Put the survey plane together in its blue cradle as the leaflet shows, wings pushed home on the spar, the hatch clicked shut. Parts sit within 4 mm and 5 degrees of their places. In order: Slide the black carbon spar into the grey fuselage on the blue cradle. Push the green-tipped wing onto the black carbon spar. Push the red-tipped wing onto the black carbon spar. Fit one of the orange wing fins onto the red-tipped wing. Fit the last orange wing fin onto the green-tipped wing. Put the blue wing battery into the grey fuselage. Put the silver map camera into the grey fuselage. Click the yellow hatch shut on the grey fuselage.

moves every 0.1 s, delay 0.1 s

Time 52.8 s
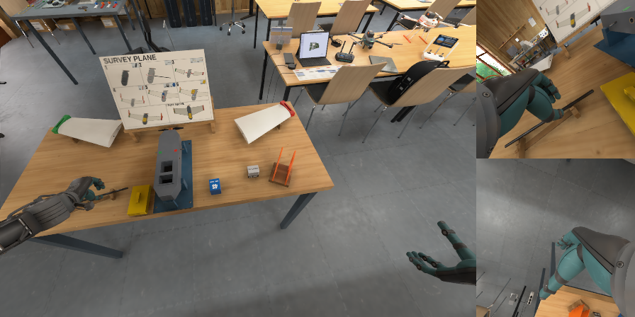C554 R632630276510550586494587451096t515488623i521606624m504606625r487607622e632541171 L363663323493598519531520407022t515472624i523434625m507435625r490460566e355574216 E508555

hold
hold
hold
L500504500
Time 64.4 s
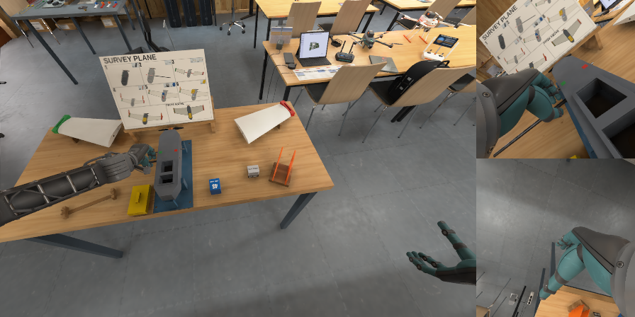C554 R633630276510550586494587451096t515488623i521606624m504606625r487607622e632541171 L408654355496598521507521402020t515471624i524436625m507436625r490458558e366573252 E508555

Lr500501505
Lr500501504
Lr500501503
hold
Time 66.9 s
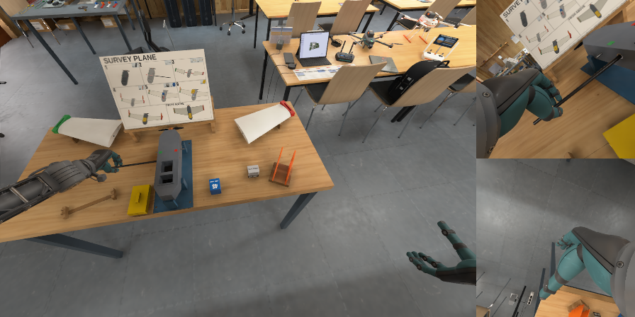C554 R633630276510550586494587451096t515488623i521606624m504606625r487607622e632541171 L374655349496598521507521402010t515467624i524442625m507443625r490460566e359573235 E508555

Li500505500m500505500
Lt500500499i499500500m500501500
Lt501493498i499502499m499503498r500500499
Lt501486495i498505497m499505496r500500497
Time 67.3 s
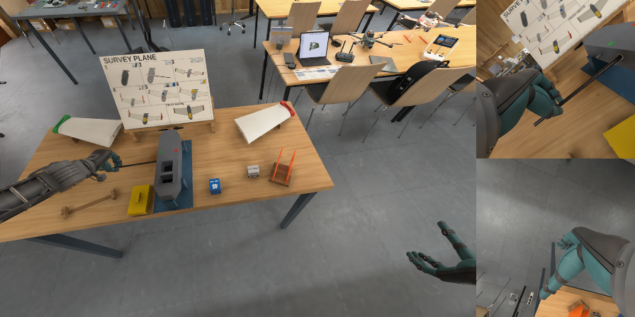C554 R633630276510550586494587451096t515488623i521606624m504606625r487607622e632541171 L374655349496598521507521402006t515467625i524445626m507447626r490460566e359573235 E508555

Lt502483494i498508497m499507496
Lr500500497
L504500501m500508496r500500497
L511500502t501485495i499508497
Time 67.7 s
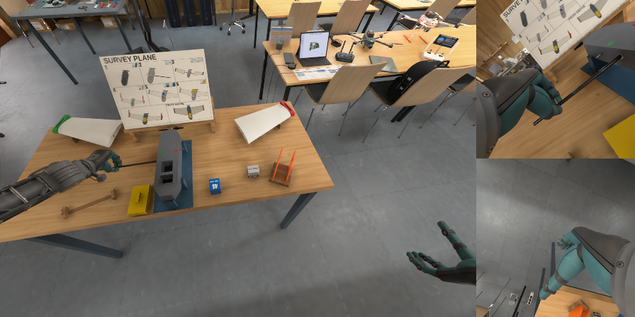C554 R633630276510550586494587451096t515488623i521606624m504606625r487607622e632541171 L374655349496598521507521402003t515464624i523445625m506447625r490460563e359573235 E508555

L520499503r500499497e502498509
L528499505e504497512
L533499506r500499497
L533500505500500501500
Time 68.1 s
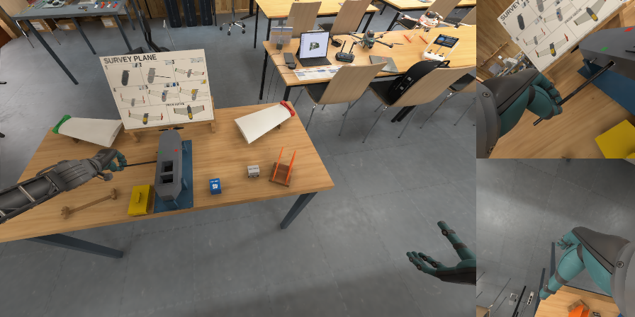C554 R632630276510550586494587451096t515488623i521606624m504606625r487607622e632541171 L381655350496598521507521402003t515464624i523445625m507447625r490459559e360572238 E508555

L532499505
L531499505r500499498
L532499505
L532499505500501501500
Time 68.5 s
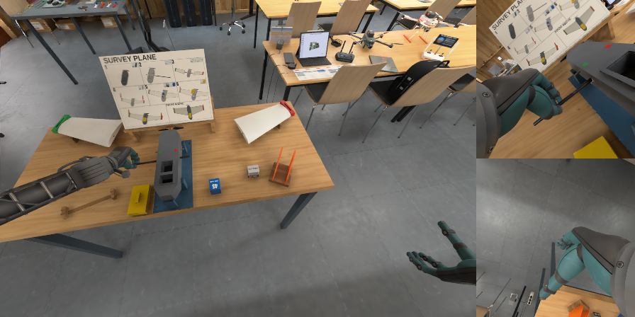C554 R633630276510550586494587451096t515488623i521606624m504606625r487607622e632541171 L393654352496598521507521402003t515464624i524445625m507447625r490458557e362572244 E508555

L529499505
L524499504
L516499503
L508500501
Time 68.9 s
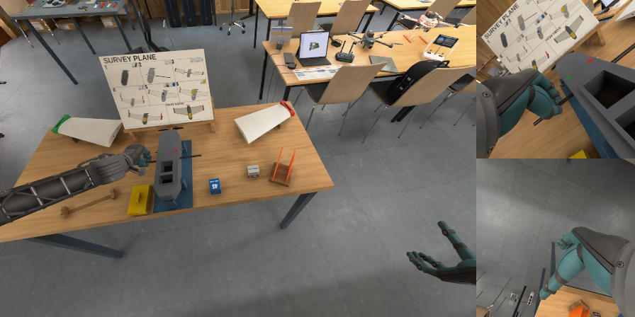C554 R633630276510550586494587451096t515488623i521606624m504606625r487607622e632541171 L405654354495598521506521402003t515464624i524445625m507447625r490457556e365573250 E508555

hold
hold
hold
Lt500492498i499504499m499504499
Lt499500500i500501500m500501500
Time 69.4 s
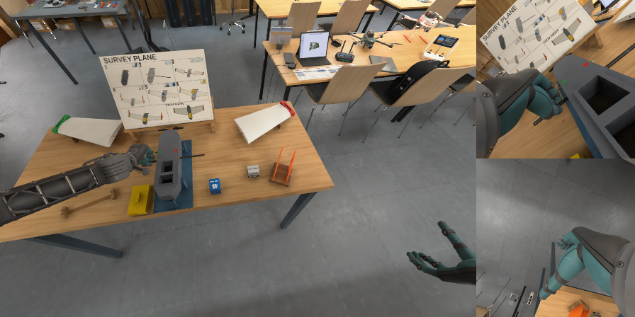C554 R633630276510550586494587451096t515488623i521606624m504606625r487607622e632541171 L407654355495598521506521402003t515464624i524445625m507447625r490457556e366573251 E508555

Lt500502500i500498500m500498500
Lt500504499i500496499m500496499
Lt500509499i500490499m500487499r500501503
Lt500508500i500490500r500501505
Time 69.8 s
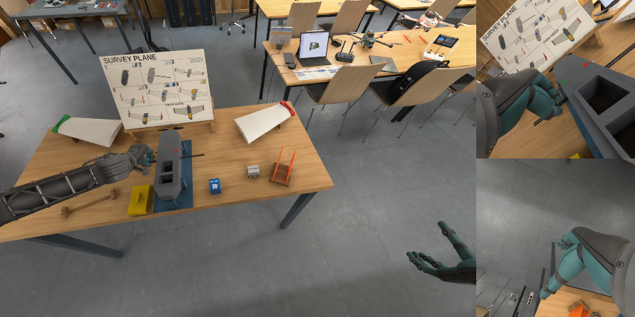C554 R633630276510550586494587451096t515488623i521606624m504606625r487607622e632541171 L407654355495598521506521402008t515467624i524443625m507445625r490457556e366573251 E508555

Lt500504501i500494501r500502506
Lm499498501r500501506
Lr500501505
hold
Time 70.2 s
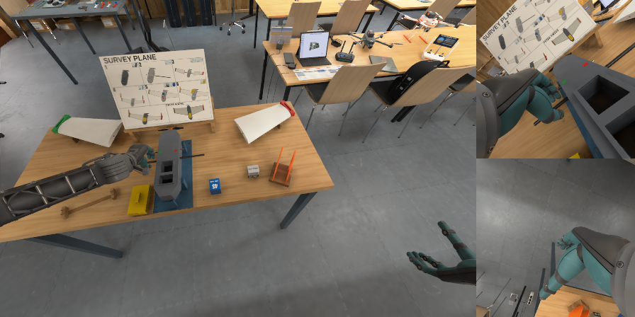C554 R633630276510550586494587451096t515488623i521606624m504606625r487607622e632541171 L407654355495598521506521402025t515473624i524434626m507433625r490460562e366573251 E508555

L500496499r500500502
L500489498e497493496
L497479495
L493470492
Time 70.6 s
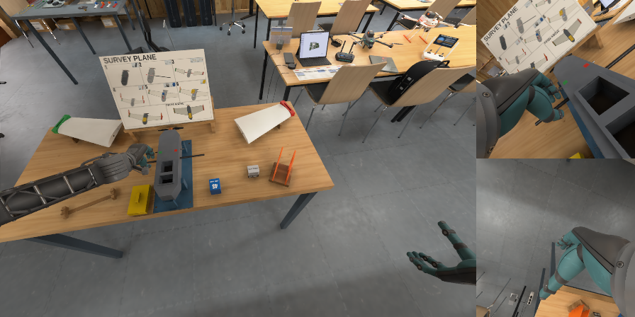C554 R633630276510550586494587451096t515488623i521606624m504606625r487607622e632541171 L407652354495598521506521402024t515473624i524434626m506434626r490460566e365572250 E508555

L489469491
L490475493
L493485496
L497494498
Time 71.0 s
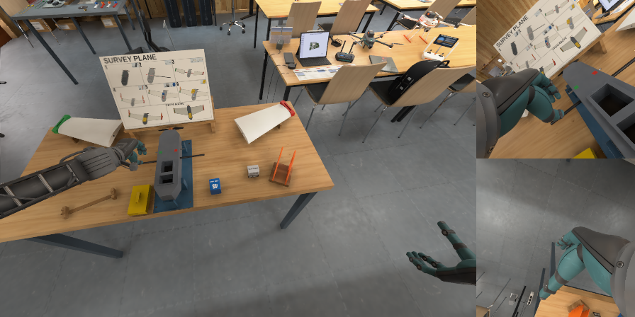C554 R633630276510550586494587451096t515488623i521606624m504606625r487607622e632541171 L403641351495598521506521402024t515473624i524434626m506434626r490460566e362570243 E508555

hold
hold
hold
R505498498500502500500t500511501i500489501m500488500r500488500
R511496495500504500500
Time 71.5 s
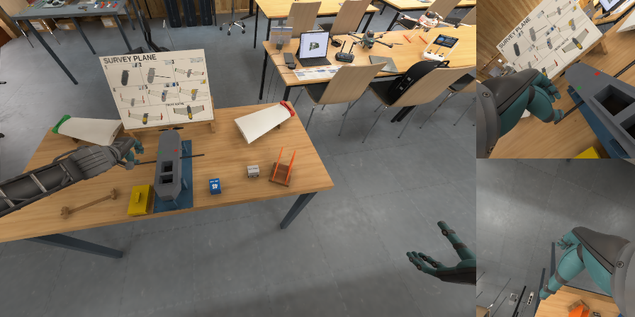C554 R633630276510550586494587451096t515488623i521605624m504606625r487606622e632541171 L403639351495598521506521402024t515473624i524434626m506434626r490460566e361570242 E508555

R522492491501508499500t500514501i500487500m500488500r500489500
R530489487501511498500t500512500i500489500m500488500r500488500
R537486485501513498500t500512500i500488500m500488500r500488500
R539485484501514499500t500512500i500488500m500488500r500488500
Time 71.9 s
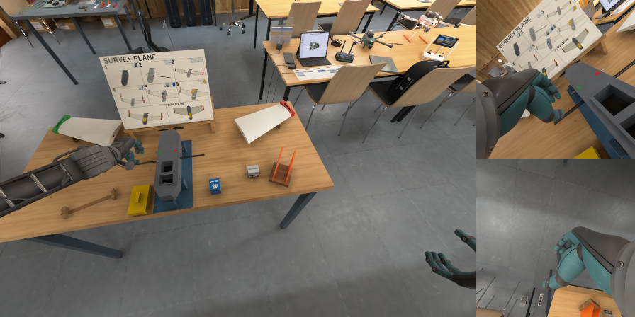C554 R643627272522549585490587453067t515506625i521587625m504588625r488589622e630538168 L403639351495598521506521402024t515473624i524434626m506434626r490460566e361570242 E508555

R538485484501515499500t500506500i500494500
R535487485501514498500t500511499i500494499m500497499r500494500
R527490489501510498500t500502500i500496500m500496500r500496500
R517493493501506499500t500503500m500496500r500497500
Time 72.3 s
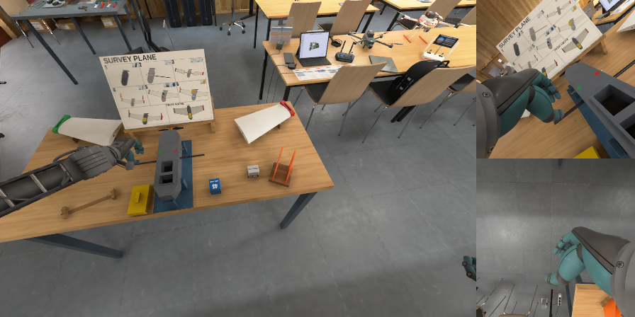C554 R658621266538547580482588457046t515517624i521577625m504579625r488578622e626534164 L403639351495598521506521402024t515473624i524434626m506434626r490460566e361570242 E508555

R508497497t501514497i500491499m500495499r500498500
R502499499500501500500t500501500i500499500m500499500
Ri500502500
hold
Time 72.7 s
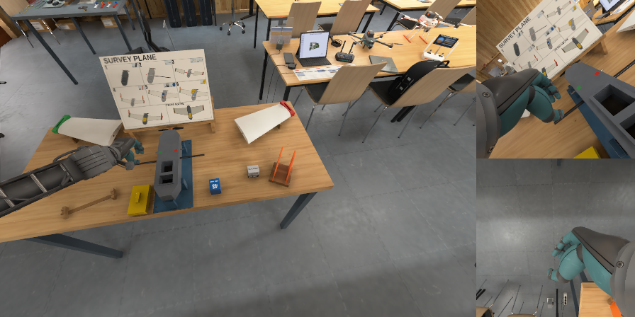C554 R661620264541546578481589458035t515523623i521572625m504575625r488576622e625533163 L403639351495598521506521402024t515473624i524434626m506434626r490460566e361570242 E508555

hold
B500500501
B500500505
B500500510
B500500515
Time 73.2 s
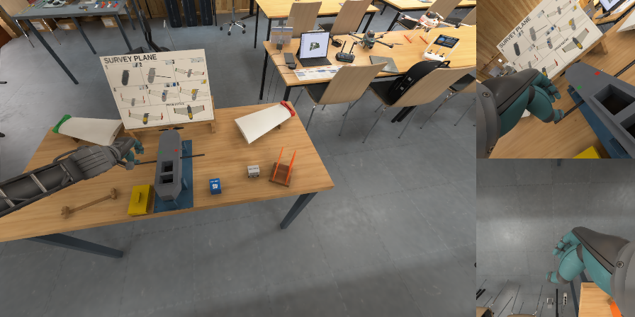C554 R661620265541546579481589458042t515519624i521575625m504576625r488576622e625533164 L402639351495598521506521402024t515473624i524434626m506434626r490460566e361570242 E508555

B500500520
B500500525
B500500531
B500500536
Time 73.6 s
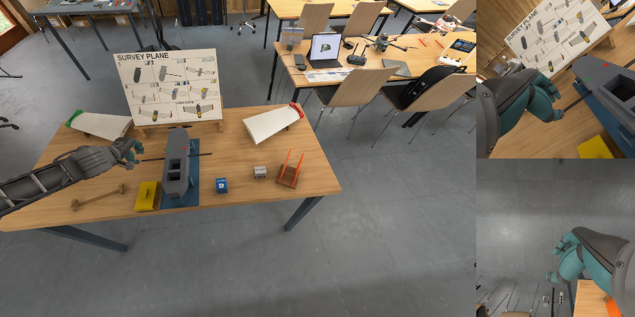C554 R654619262543546578480589458042t515519624i521575625m504576625r488576622e617532161 L397638352495598521505521402024t515473624i524434626m506434626r490460566e353569244 E508555

B500500541
B500500545
B500500550
B500500554
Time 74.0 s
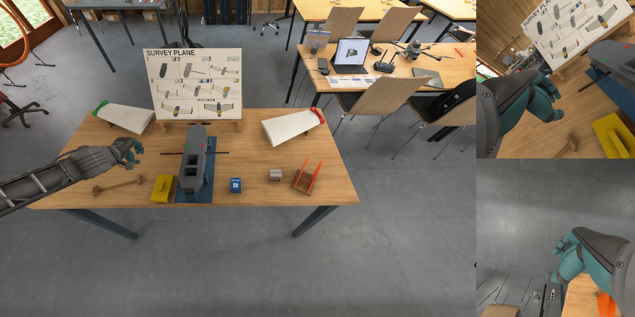C555 R656621263542546578481589458042t515519624i521575625m504576625r488576622e620535162 L398641350495598521506521402024t515473624i524434626m506434626r490460566e356571241 E508555

B500500559
B500500563
B500500567
B500500570
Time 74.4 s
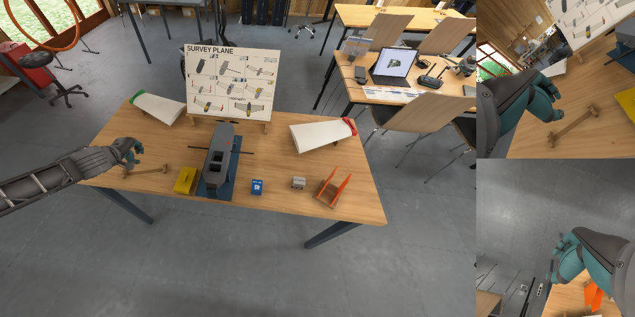C555 R659620269539546580482589457042t515519624i521575625m504576625r488576622e626534167 L398640347494598521509521403024t515473624i524434626m506434626r490460566e360570237 E508555

R500500500 B500500574
B500500577
B500500580
B500500582
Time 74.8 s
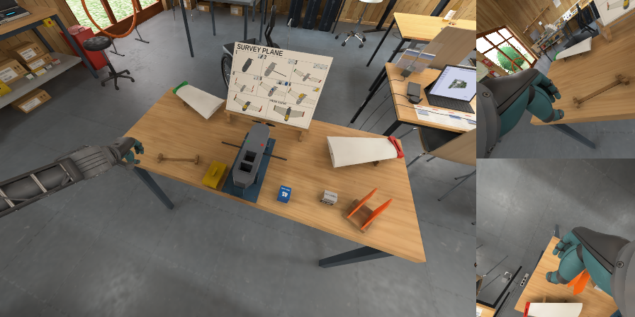C555 R659619272539546580482589457042t515519624i521575625m504576625r488576622e626533169 L397639350494598521509521403024t515473624i524434626m506434626r490460566e359569240 E508555

B500500585
B500500587
B500500589
B500500590
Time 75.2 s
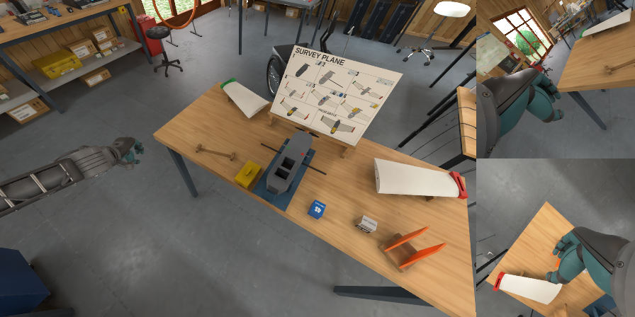C555 R655618266540546579482589457042t515519624i521575625m504576625r488576622e621531164 L395637347495598521508521403024t515473624i524434626m506434626r490460566e355568238 E508555

B500500592
B500500593
B500500593
B500500593
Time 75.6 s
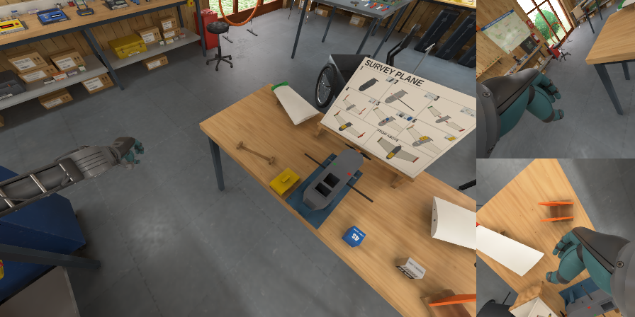C555 R656620268540546579482589457042t515519624i521575625m504576625r488576622e623534166 L396640348495598521508521403024t515473624i524434626m506434626r490460566e357570238 E508555

B500500593
B500500593
B500500593
B500500592
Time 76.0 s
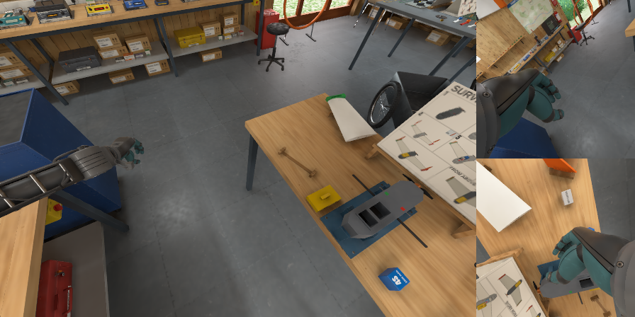C555 R658618267540546579482589457042t515519624i521575625m504576625r488576622e625532165 L397638346495598521508521403024t515473624i524434626m506434626r490460566e358569236 E508555

B500500590
B500500588
B500500587
B500500585
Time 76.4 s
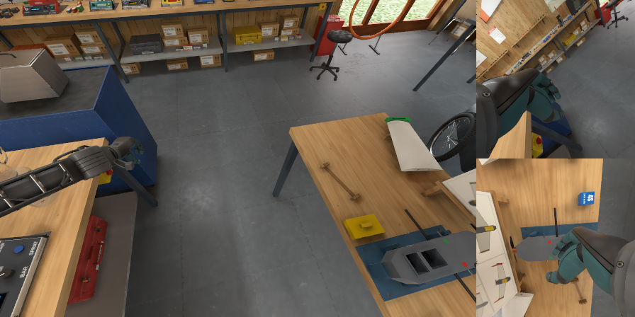C555 R661623266540546579482589457042t515519624i521575625m504576625r488576622e627537164 L402643348495598521507521403024t515473624i524434626m506434626r490460566e361573239 E508555

B500500583
B500500580
B500500577
B500500574
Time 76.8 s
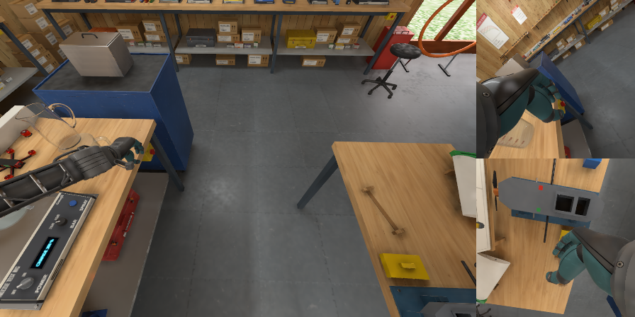C555 R658620265541546578481589458042t515519624i521575625m504576625r488576622e622533164 L400639351495598521506521402024t515473624i524434626m506434626r490460566e358570243 E508555

B500500570
B500500566
B500500562
B500500559
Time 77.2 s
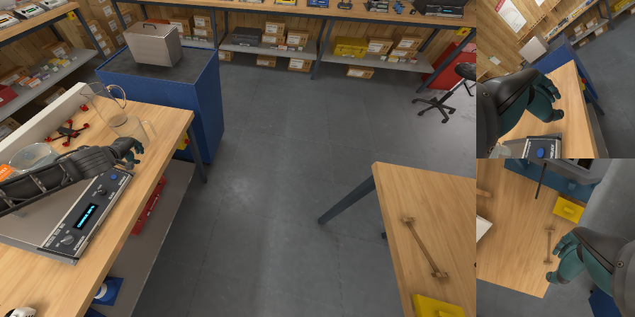C555 R664618263541546578481589458042t515519624i521575625m504576625r488576622e629532162 L405638348495598521506521402024t515473624i524434626m506434626r490460566e364568240 E508555

B500500555
B500500550
B500500545
B500500540
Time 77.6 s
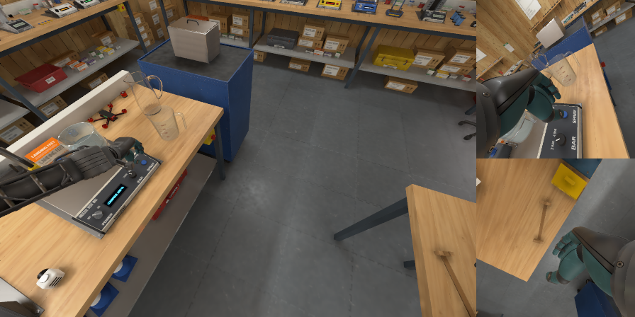C555 R660621265541546579481589458042t515519624i521575625m504576625r488576622e625534164 L401640350495598521507521402024t515473624i524434626m506434626r490460566e360571241 E508555

B500500536
B500500531
B500500526
B500500520
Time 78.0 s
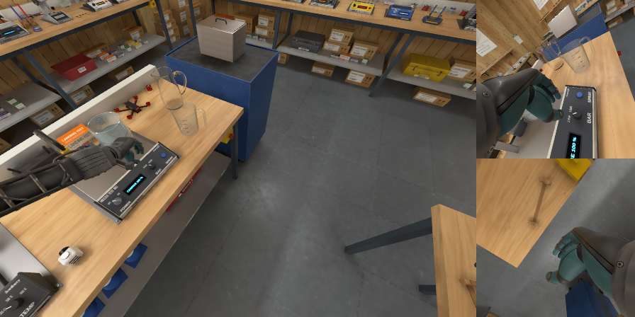C555 R660620263542546578481589458042t515519624i521575625m504576625r488576622e624534162 L402640351495598521505521402024t515473624i524434626m506434626r490460566e360570242 E508555

B500500515
B500500509
hold
hold
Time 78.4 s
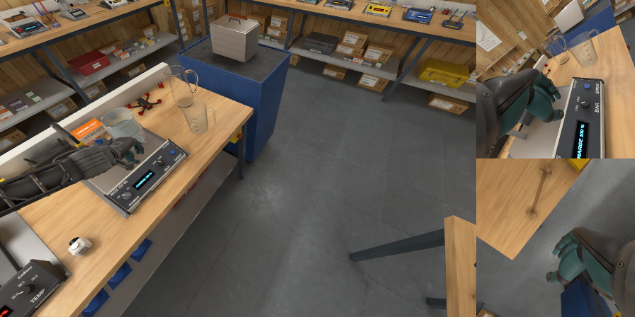C554 R661620265542546578481589458042t515519624i521575625m504576625r488576622e625534165 L403640353495598521505521402024t515473624i524434626m506434626r490460566e361570245 E508555

hold
R500501500 L500501500
R500506500e500506500 L500506500e500506500
R500514500e500514500 L500514500e500514500
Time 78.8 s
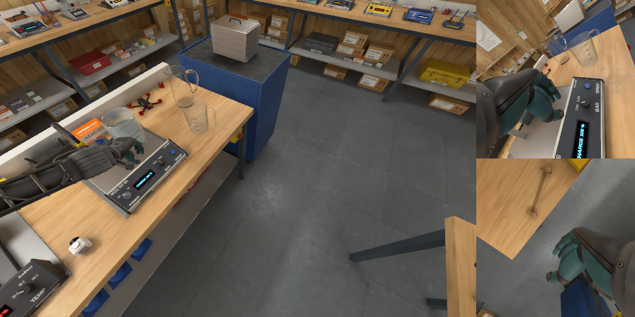C554 R661620265542546578481589458042t515519624i521575625m504576625r488576622e625534164 L404640354495598521505521402024t515473624i524434626m506434626r490460566e361570245 E508555

R500522500e500521501 L500522500e500521500
R500527500e501524501 L500527500e500524501
R500528500e502525502 L500528500e500525501
R500524500e501523500 L500524500e500522500
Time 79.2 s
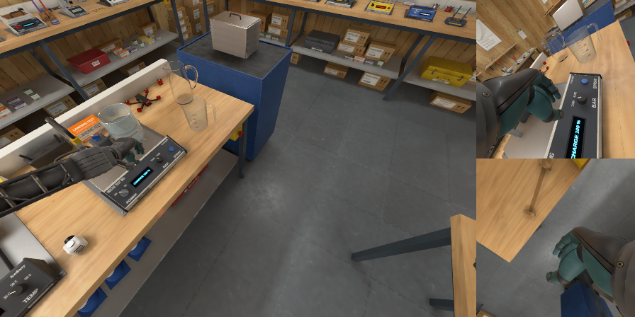C554 R661623262543546578480589458042t515519624i521575625m504576625r488576622e623536162 L404643353495598521504521402024t515473624i524434626m506434626r490460566e361572246 E508555

R500521500e500521500 L500520500e500521500
R500521500e500521500 L500520500e500521500
R500521500e500521500 L500522500e500521500
R500521499e500521500 L500522500e500521500
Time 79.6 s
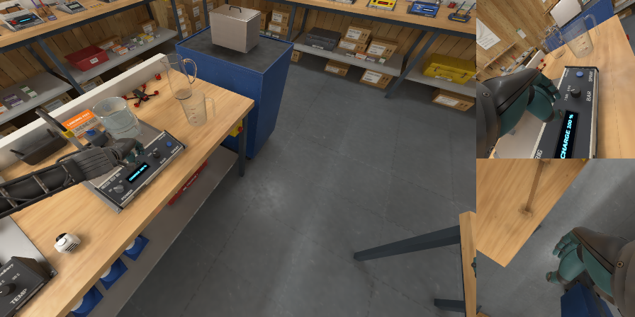C555 R661625259543546578480589458042t515519624i521575625m504576625r488576622e624537159 L405644351495598521504521402024t515473624i524434626m506434626r490460566e361573244 E508555

R500520500e499520500 L500520500e500521500
R500520500e499521499 L500520500e499522499
R500517500e498522498 L499523497e499522499
R501511498e498517497 L498523495m500495504e500518499
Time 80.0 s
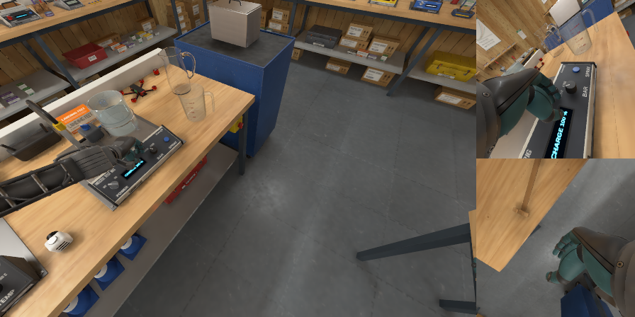C555 R660623264543546578480589458042t515519624i521575625m504576625r488576622e624535164 L404640355495597523504523403023t515473624i524434626m506438622r490460566e360572246 E508555

Lm500494504
Lm500493505
hold
Lt502500501m501491506
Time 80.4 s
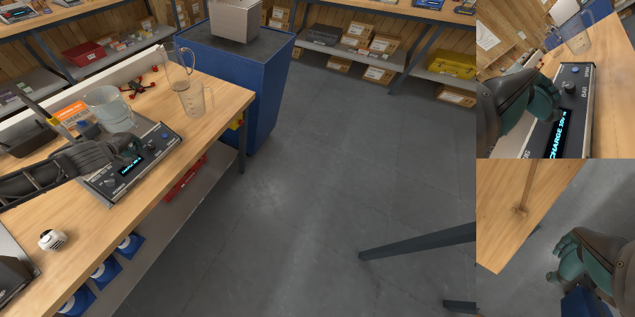C555 R661622262543546578480589458042t515519624i521575625m504576625r488576622e623536161 L405636353495597522504523403022t514473624i524434626m506438622r490460566e360571243 E508555

Lm501490506
Lm501489507 E499500
Lt502500501m501488507 E488498
E467495
Lt503500501m501486508 E437490
L497523496m501485508 E405486
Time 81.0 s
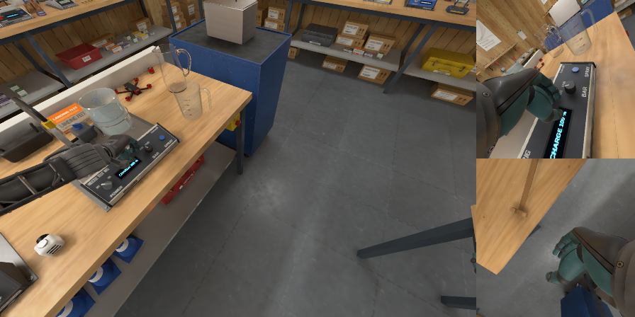C555 R660622265541546579481589458042t515519624i521575625m504576625r488576622e625536163 L402636351494597523506523403022t514472624i524434626m506438623r490460566e360572241 E506555

Lm501484508 E376481
Lt503501500m501483508 E352478
Lm501482508 E337475
Lm501481508 E329474
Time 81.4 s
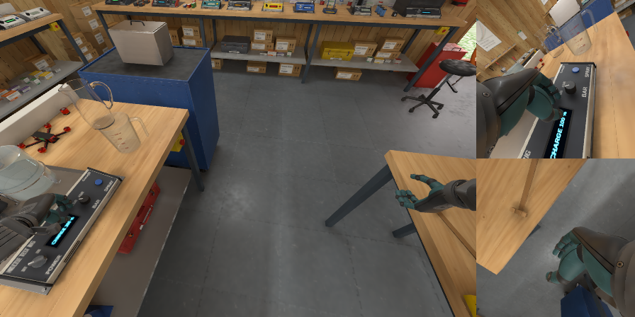C552 R636625324509546588498589454042t515519624i521575625m504576625r488576622e641538216 L364638306486597519542523412021t515472625i524434626m506438623r490460566e367574188 E480551

Lm501480508 E331474
Lt501500500m501479508 E340476
Lm501478508 E358479
Lt499500500 E383482
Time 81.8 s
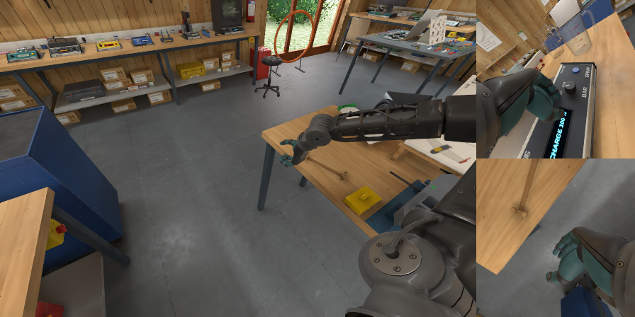C545 R545624384449546573529589464042t515519624i521575625m504576625r488576622e619537306 L349637196476597506588524460022t517473625i524434626m506439623r490460566e428573107 E441545

Lm501477508 E415487
Lm501477508 E449492
Lm501476508
Lt498501500
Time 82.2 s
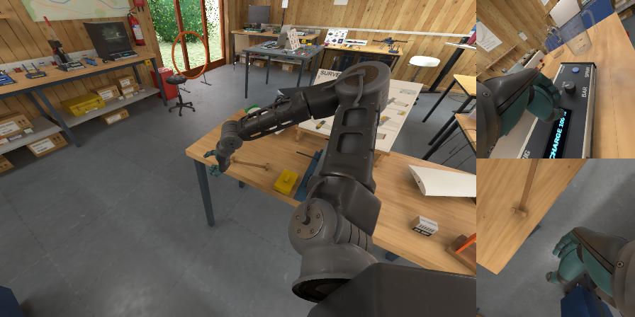C542 R472627389422546543542589480042t515519624i521575625m504576625r488576622e573540351 L380641133476597495597524504021t517472624i524434626m506438622r490460566e490576088 E417541

Lm501476508
Lm501476508
Lt498502500m501475508
Lt497502501
L504521497
L504514497
L503504497t497503500m502476508
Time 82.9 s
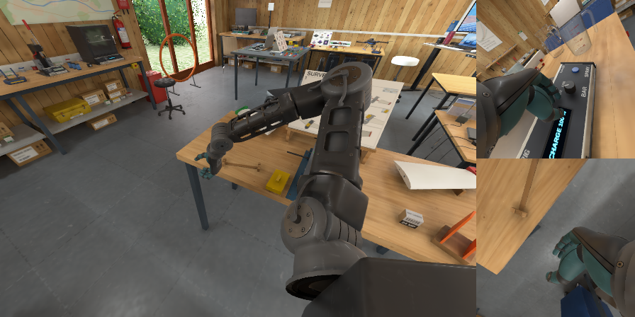C541 R463627387420546538543589483042t515519624i521575625m504576625r488576622e566541355 L386641126477597493597524509021t516471624i524434626m506436622r490460566e498577088 E415541

L502489497t497503500
L501474499t500501500
R499500499 L505464507t501499500m500493502
L512461519m499514497
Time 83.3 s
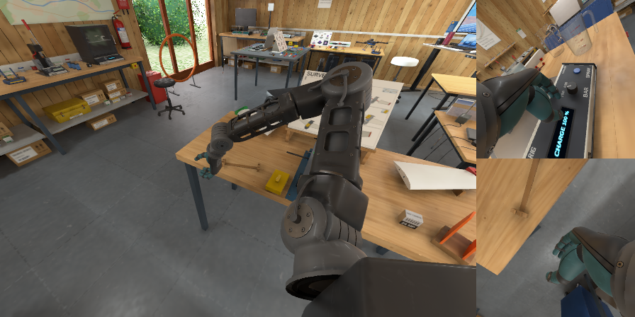C541 R463627387420546538543589483042t515519624i521575625m504576625r488576622e565540355 L387636126479598494597521510035t513474625i524434626m508414630r490460566e499576087 E415541

L521469532t501499500m499519496
L526476541m499515496
L528480546
L529481546m500502499
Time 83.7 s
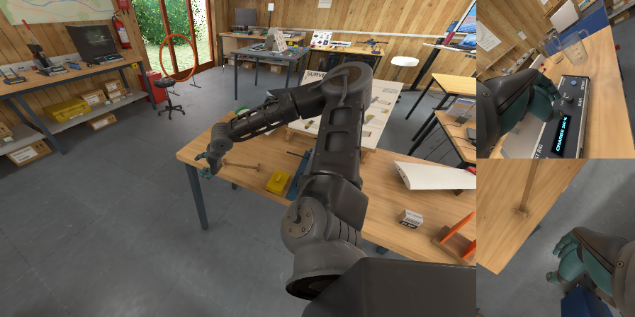C541 R463627387420546538543589483042t515519624i521575625m504576625r488576622e566540355 L394623137479598494597521510025t515473625i524434626m507431627r490460566e501574086 E415541

L529482545m500501499e489491505
L527483543
L520486534
L514492522
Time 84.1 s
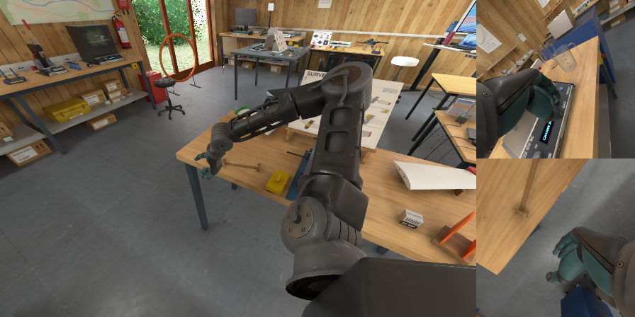C541 R463627387420546539543589483042t515519624i521575625m504576625r488576622e566540355 L406615155479598494597521510024t515473625i524434626m506434625r490460566e497571088 E415541

L507496511
hold
hold
hold
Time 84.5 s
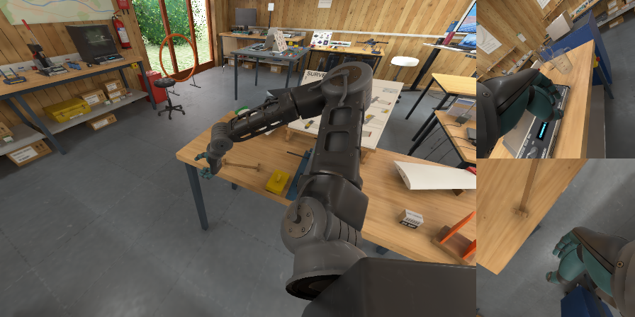C541 R463627387420546539543589483042t515519624i521575625m504576625r488576622e566540355 L410612162479598494597521510024t515473625i524434626m506434625r490460566e494570089 E415541

hold
hold
L500501499
hold
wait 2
